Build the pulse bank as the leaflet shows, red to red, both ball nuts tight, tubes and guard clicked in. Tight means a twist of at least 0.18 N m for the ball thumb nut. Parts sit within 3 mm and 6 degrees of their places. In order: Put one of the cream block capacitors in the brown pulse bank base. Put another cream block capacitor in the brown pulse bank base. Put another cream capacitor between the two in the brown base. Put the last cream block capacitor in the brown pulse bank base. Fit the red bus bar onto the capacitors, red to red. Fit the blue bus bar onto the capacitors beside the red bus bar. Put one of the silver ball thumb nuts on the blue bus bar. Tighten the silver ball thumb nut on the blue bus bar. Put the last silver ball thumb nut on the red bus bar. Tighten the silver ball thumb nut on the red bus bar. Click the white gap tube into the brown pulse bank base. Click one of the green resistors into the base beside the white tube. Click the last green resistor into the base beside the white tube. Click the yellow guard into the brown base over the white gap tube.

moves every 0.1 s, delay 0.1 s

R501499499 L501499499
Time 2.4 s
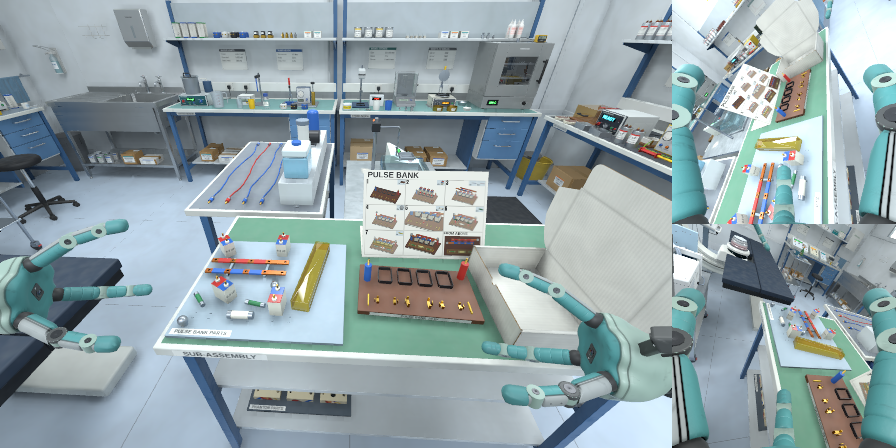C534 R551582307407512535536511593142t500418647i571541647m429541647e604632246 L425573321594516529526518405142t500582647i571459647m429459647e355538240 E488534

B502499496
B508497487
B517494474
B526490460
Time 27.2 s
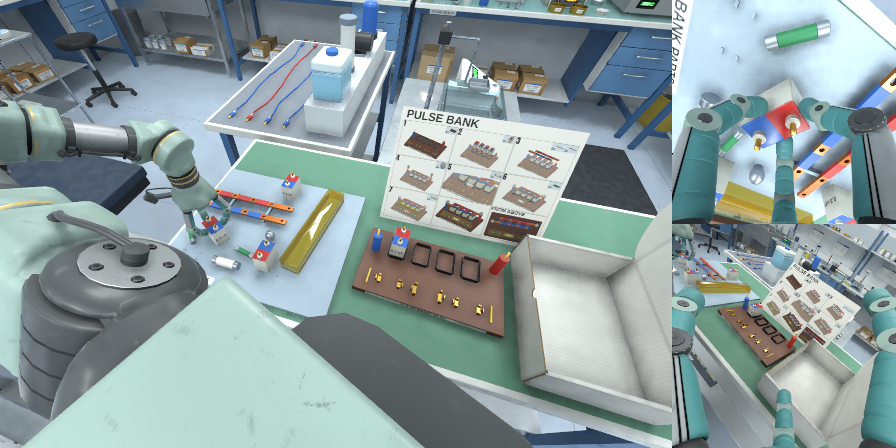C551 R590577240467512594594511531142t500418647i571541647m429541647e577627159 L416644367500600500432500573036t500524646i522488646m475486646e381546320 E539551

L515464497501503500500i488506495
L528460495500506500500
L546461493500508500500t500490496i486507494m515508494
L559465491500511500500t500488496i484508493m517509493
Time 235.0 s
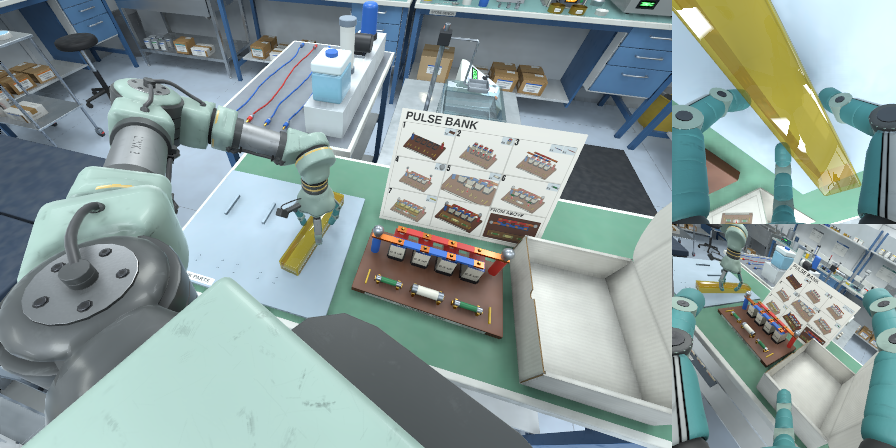C551 R590579239467512594594511531142t500418647i571541647m429541647e575627159 L485651368500600500410500544065t500543647i533479646m467479646e423562355 E539551

Lt500478494i484513494m517514494
Li486513495
Lt500478495m515515494
hold
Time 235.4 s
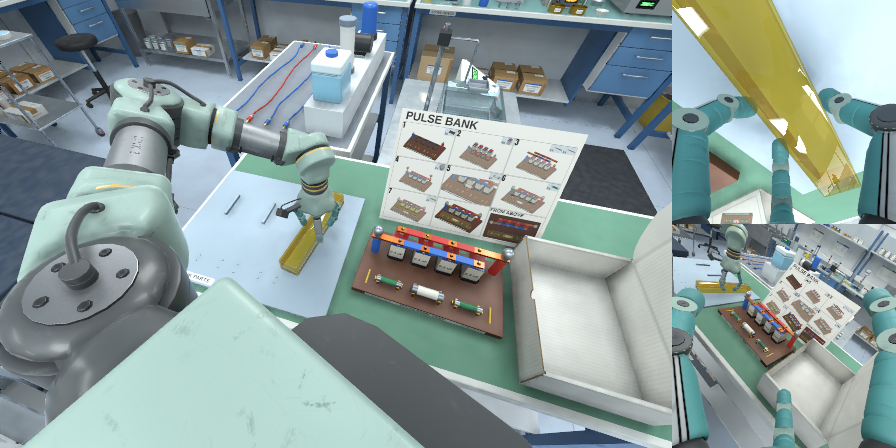C551 R590579239467512594594511531142t500418647i571541647m429541647e575627159 L485651368500600500410500544057t500542646i527480645m473480645e423562355 E539551

hold
L500488499500501500500i488514495m512515495
L501476499500503500500
L504461496500507500500
Re501500500 L509453491500511500500i489515495m512516494e500477501
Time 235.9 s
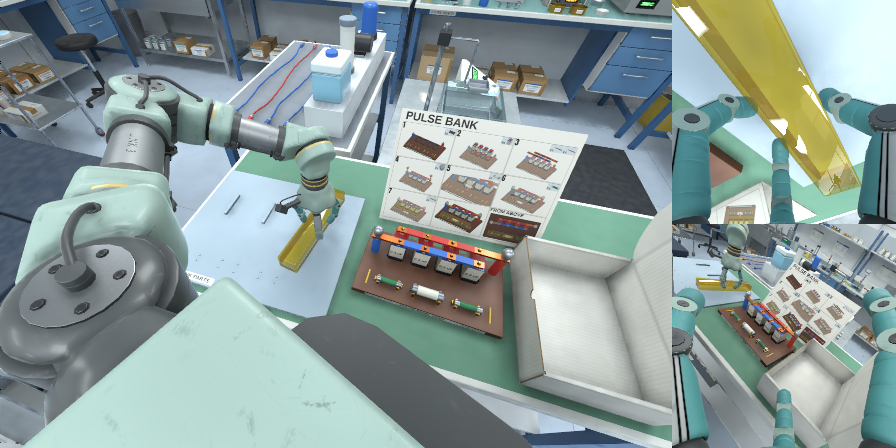C551 R590579239467512594594511531142t500418647i571541647m429541647e575627159 L485646368500600500411500546057t500542647i527480645m473480645e422561355 E539551

L517448485500517500500
L526449479500521500500
L535455472500524500500i490516495m511517494
L541463467500526500500
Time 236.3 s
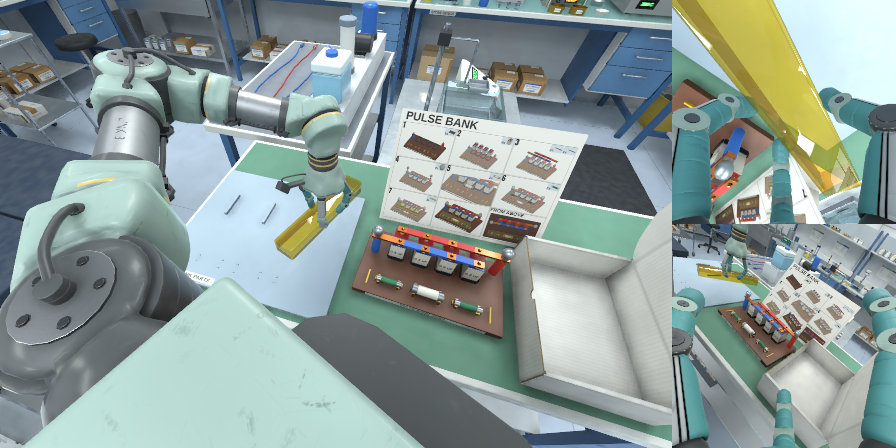C551 R590579239467512594594511531142t500418647i571541647m429541647e575627159 L492629363500600500423500564057t500543647i527481645m473481645e424553356 E539551

L544471464500528500500
L546477463500529500500e551482511
L547484462500529500500
L548490462501530500500
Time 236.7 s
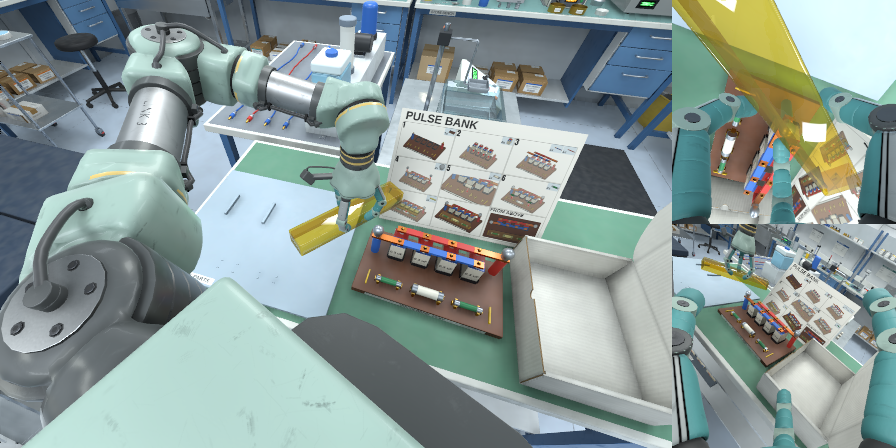C551 R590579239467512594594511531142t500418647i571541647m429541647e575627159 L508619350500600500449500586057t500543647i527481645m473481645e438547360 E539551

L548496461500530500500i491515495m510517494
L548501461500530500500
L548507462500529500500
L547513462500528499500i485511494m515512494
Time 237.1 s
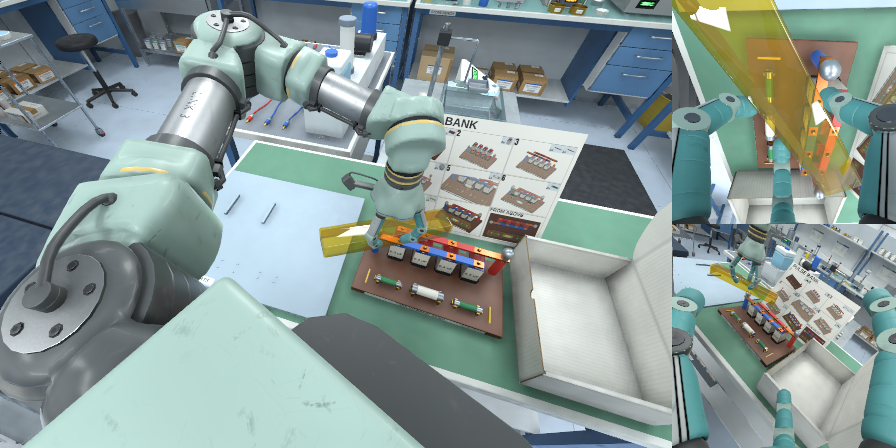C551 R590579239467512594594511531142t500418647i571541647m429541647e574627159 L526618336500600501485499599057t500543647i527481645m473482645e459543361 E539551

L545522464500526499500
L542528466500525499500
L534536472501522500500
L525538479501518500500i489513494m514514493
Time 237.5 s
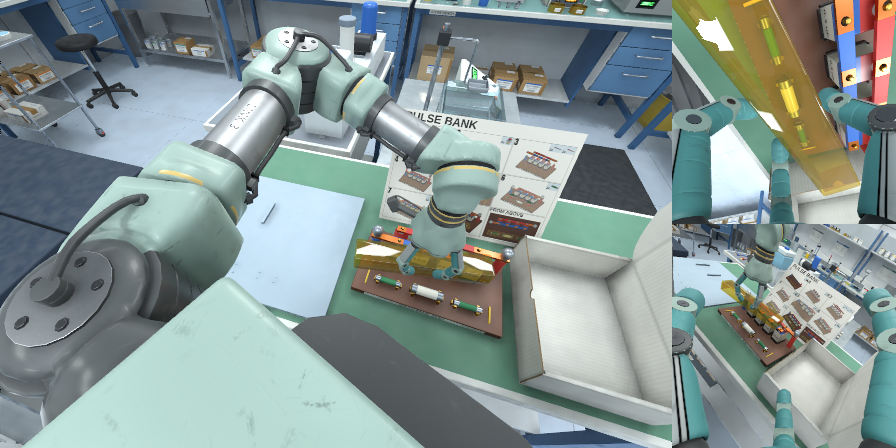C551 R590579239467512594594511531142t500418647i571541647m429541647e574627159 L542627324500600501518499598055t500542647i525480645m474480645e481547358 E539551

L515536488500513499500e525521491
L506530494500509499500e514518494
L501518498500505499500
Li489513495m513515494
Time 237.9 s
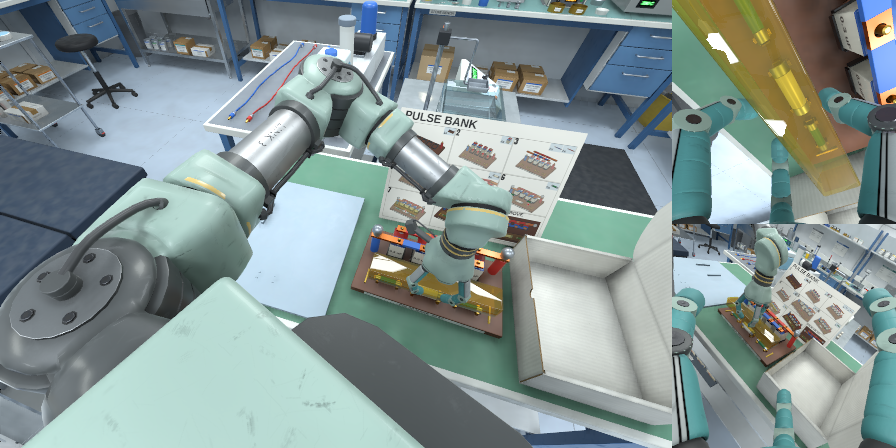C551 R590578239467512594594511531142t500418647i571541647m429541647e574627159 L548639319500600501534499594055t500542647i524480644m475480645e492555355 E539551

hold
hold
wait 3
L498498500i490514495m512516494
hold
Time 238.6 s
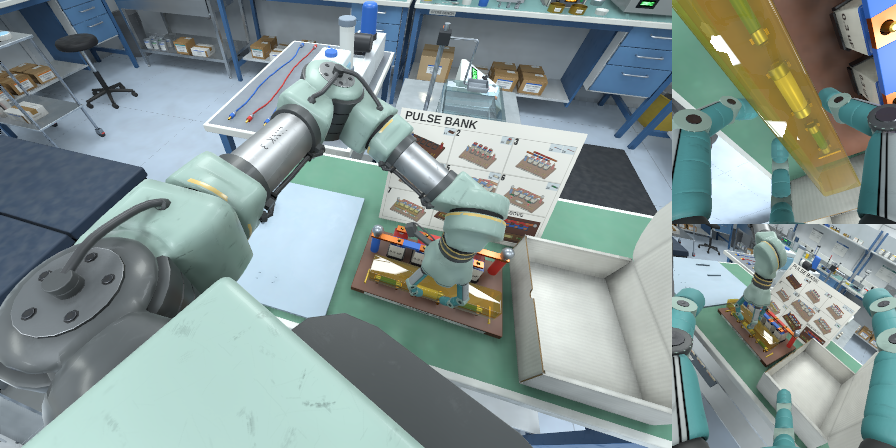C551 R590579239467512594594511531142t500418647i571541647m429541647e574627159 L548641319500600501534499594055t500542647i524481645m475480645e493557355 E539551

hold
L498499500
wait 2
L498503500501500501500t500469489i480520488m522522487
L497508500502500503500t500465487i475523484m526524483
L497510500502500504500t500464486m527525483
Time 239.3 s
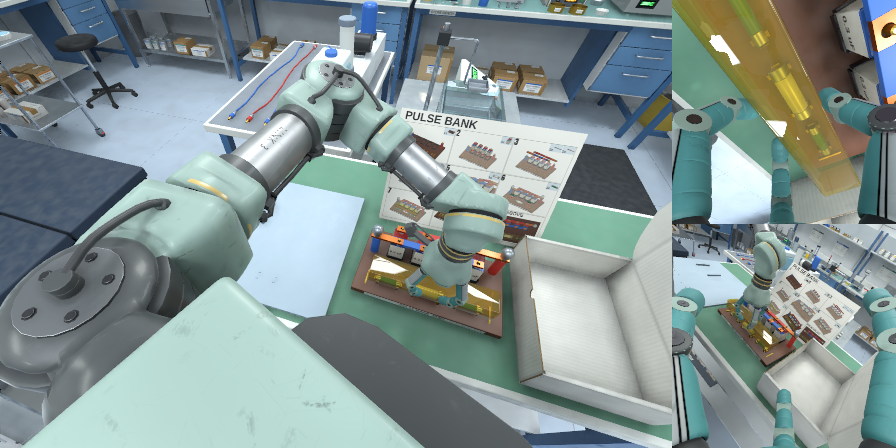C551 R590579239467512594594511531142t500418647i571541647m429541647e574627159 L548641319500600502534498594054t500542647i524481644m475481645e493557355 E539551

L498509500502500503500m524524484
L499508500501500502500i476520485m525521484
L499507499
L500505499
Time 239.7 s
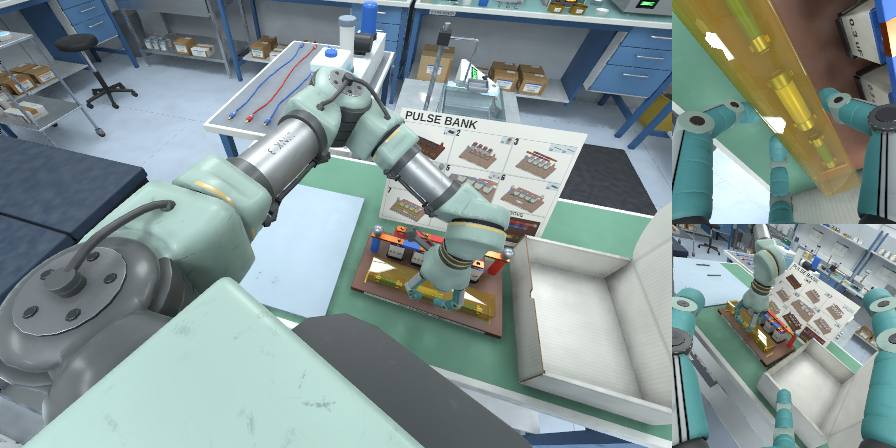C551 R590579239467512594594511531142t500418647i571541647m429541647e574627159 L547645319496600504535498594048t500542647i519480643m482481643e495558353 E539551

L501502499t500465487i481522486m518522486
L502501499500500499500i481521486m519521486
L501501498500500498500
L500502499499500497500
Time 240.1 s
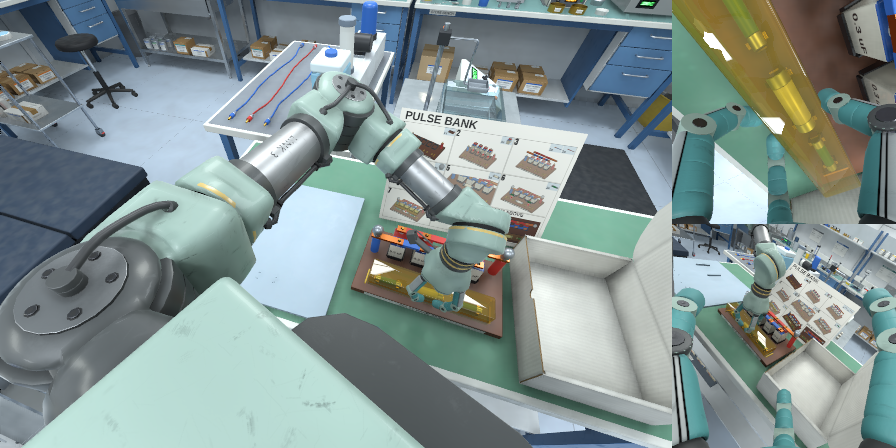C551 R590579239467512594594511531142t500418647i571541647m429541647e574627159 L548647319496600504535498594046t500541647i517480643m484480643e497560353 E539551

L499503499499500497500
L498503500499500497500
L498503500499500497500
L498504500
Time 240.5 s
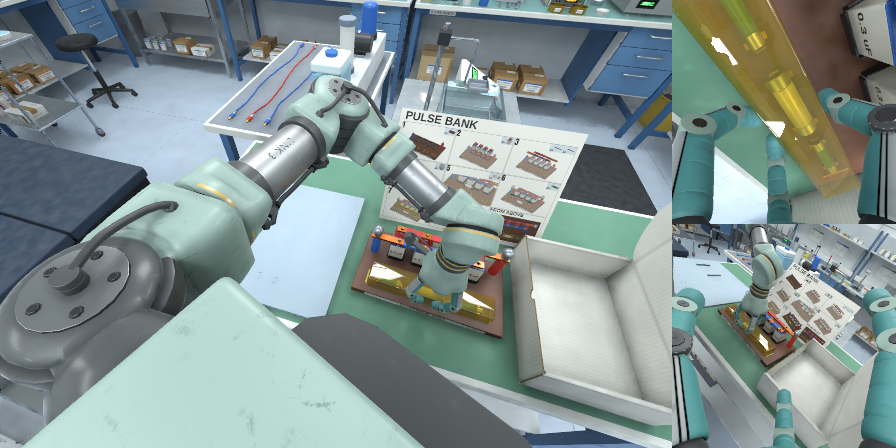C551 R590578239467512594594511531142t500418647i571541647m429541647e574627159 L548648319499600503534498594046t500541646i516480643m484480642e495562353 E539551

L498505500
L498506499
L498508499
L498510499
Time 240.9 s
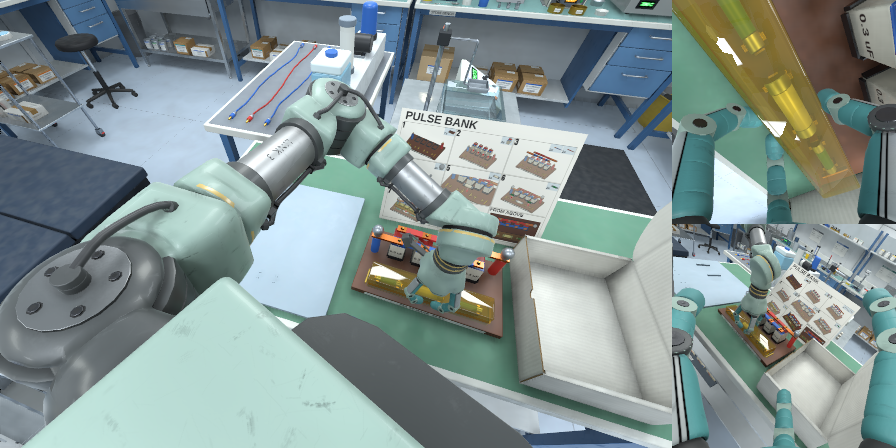C551 R590579239467512594594511531142t500418647i571541647m429541647e575627159 L548649320501600503534496594045t500541646i516480642m485480642e494563354 E539551

L498512499
L498513499
L498515499
hold
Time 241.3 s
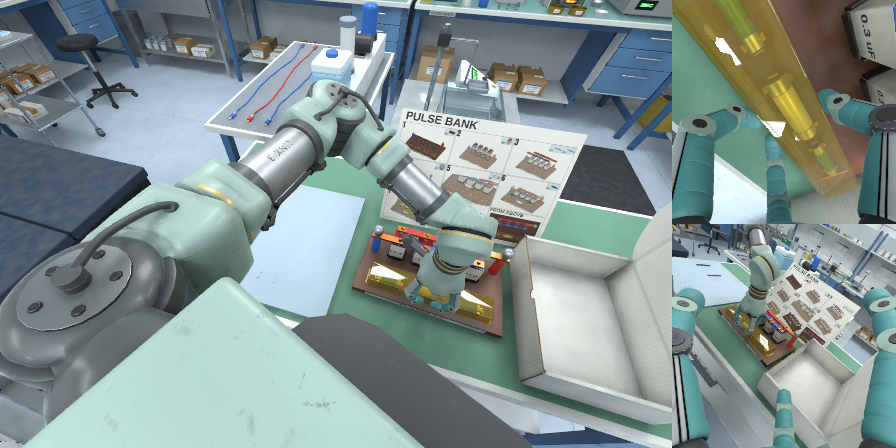C551 R590579240467512594594511531142t500418647i571541647m429541647e575627160 L549650320502600504534496594045t500541646i515480642m486479641e495563354 E539551

L498513499
L498509499
L498504499i484521488m516522488
L498500499
L498496499
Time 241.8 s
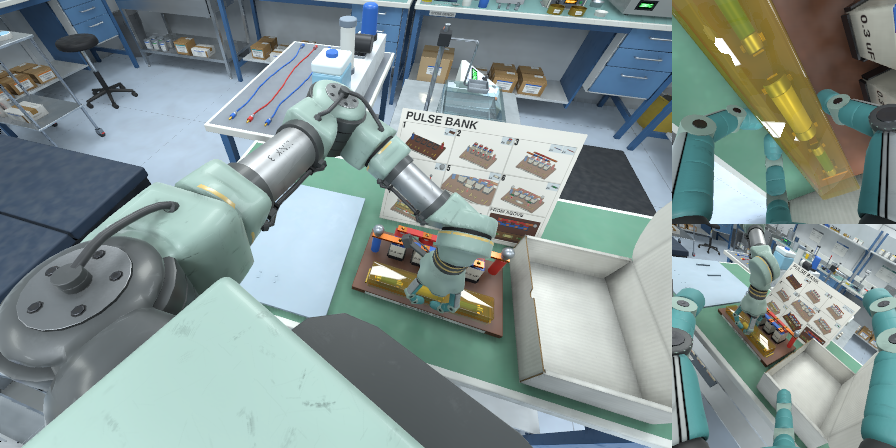C551 R590579240467512594594511531142t500418647i571541647m429541647e575627160 L549650320502600504534496594044t500540646i514479641m486479641e495563354 E539551

hold
hold
L498497498
hold
